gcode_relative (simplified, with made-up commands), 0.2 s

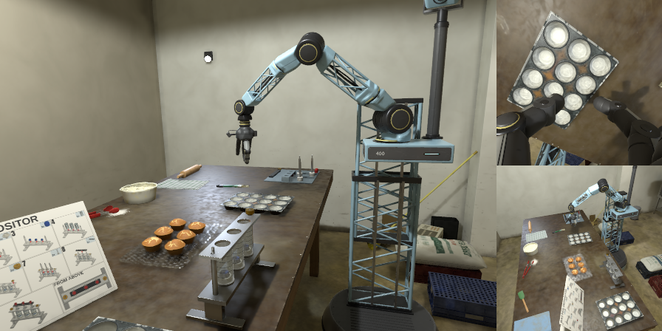R 30 -725 253, 0 0 -100, -91 -42 0, 41, tips 0 -33 175, 30 124 157, 0 31 178, -30 125 157. Base. Camera 1695 -228 566, -94 -27 -20, -27 96 -3

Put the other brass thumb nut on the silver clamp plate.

G91 G1 X-1.0 Y-0.1 Z-0.5 A0.0 B0.0 C0.0 S41.5
M100 (base) -63.4 1.8 -3.6
